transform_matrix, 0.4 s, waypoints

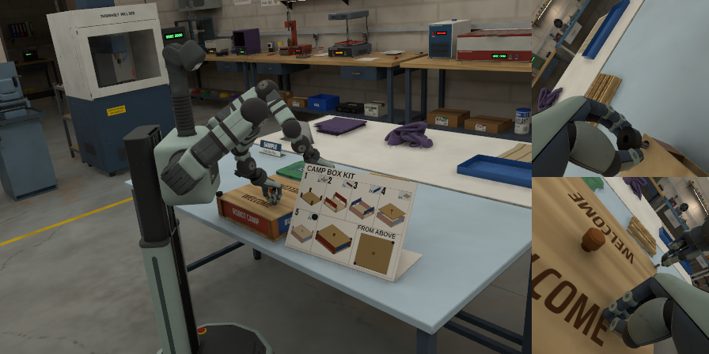R 318 76 905, 1 1 -100, 82 57 1, 0, tips 10 36 101, 21 39 104, 4 43 105, -9 35 51. L 527 163 931, 0 -2 -100, -87 -49 1, 22, tips 13 -21 104, 20 -56 105, 6 -55 104, -8 -36 47. Base. Camera 480 -1580 1613, -10 93 -34, 99 7 -10
right matrix: -0.573 0.819 0.006 0.318 0.819 0.573 0.006 0.076 0.001 0.008 -1.000 0.905; gripper: 0.000; thumb: 0.010 0.036 0.101; index: 0.021 0.039 0.104; middle: 0.004 0.043 0.105; ring: -0.009 0.035 0.051
left matrix: 0.495 -0.869 0.001 0.527 -0.869 -0.495 -0.022 0.163 0.020 0.010 -1.000 0.931; gripper: 0.022; thumb: 0.013 -0.021 0.104; index: 0.020 -0.056 0.105; middle: 0.006 -0.055 0.104; ring: -0.008 -0.036 0.047
base: 0.000 0.000 0.000

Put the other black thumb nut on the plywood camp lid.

right matrix: -0.573 0.819 0.002 0.317 0.819 0.573 0.002 0.074 0.000 0.002 -1.000 0.903; thumb: 0.009 0.036 0.101; index: 0.020 0.039 0.104; middle: 0.004 0.043 0.106; ring: -0.009 0.035 0.050
left matrix: 0.495 -0.869 0.002 0.527 -0.868 -0.495 -0.021 0.163 0.019 0.009 -1.000 0.924; gripper: 0.006; thumb: 0.016 -0.038 0.099; index: 0.019 -0.045 0.102; middle: 0.006 -0.049 0.102; ring: -0.008 -0.035 0.047
